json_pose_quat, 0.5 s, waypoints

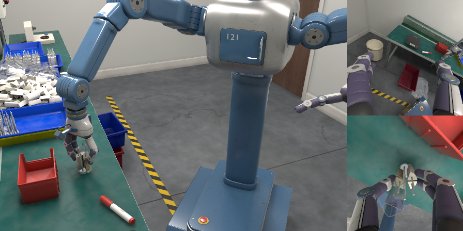R 629 -373 52, 0 0 -100, -16 -99 0, 38, tips 0 -27 145, 12 28 147, -12 28 147. L 588 292 282, 70 -55 -46, -46 -84 30, 126, tips 0 75 145, 12 -74 147, -12 -74 147. Camera 1336 231 668, -81 -34 -47, -39 92 0
{"right": {"position": [0.629, -0.373, 0.052], "rotation": [0.001, 0.997, -0.078, -0.002], "gripper": 0.038, "thumb": [0.000, -0.027, 0.145], "index": [0.012, 0.028, 0.147], "middle": [-0.012, 0.028, 0.147]}, "left": {"position": [0.588, 0.292, 0.282], "rotation": [0.250, 0.844, -0.137, 0.455], "gripper": 0.126, "thumb": [0.000, 0.075, 0.145], "index": [0.012, -0.074, 0.147], "middle": [-0.012, -0.074, 0.147]}}

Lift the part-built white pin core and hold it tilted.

{"right": {"gripper": 0.021, "thumb": [0.000, -0.021, 0.144], "index": [0.012, 0.025, 0.146], "middle": [-0.012, 0.025, 0.146]}}
